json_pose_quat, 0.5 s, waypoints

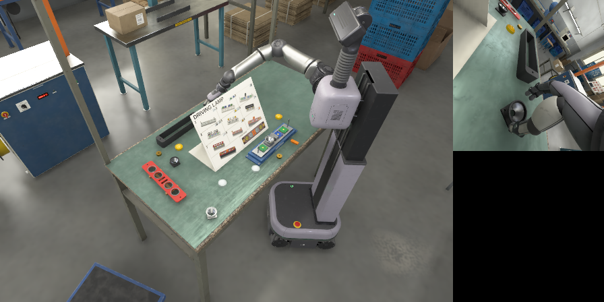R 608 -233 846, 0 0 -100, 94 33 0, 58, tips 12 4 105, 19 75 106, 5 75 105, -8 34 55. Base. Camera 493 1082 1915, 2 -68 -74, -100 -4 1
{"arm": {"position": [0.608, -0.233, 0.846], "rotation": [0.000, 0.579, 0.815, -0.001], "gripper": 0.058, "thumb": [0.012, 0.004, 0.105], "index": [0.019, 0.075, 0.106], "middle": [0.005, 0.075, 0.105], "ring": [-0.008, 0.034, 0.055]}, "base": [0.000, 0.000, 0.000]}

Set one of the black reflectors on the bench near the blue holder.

{"arm": {"position": [0.608, -0.237, 0.829], "rotation": [0.000, 0.580, 0.815, -0.001], "gripper": 0.059, "index": [0.019, 0.076, 0.106]}}
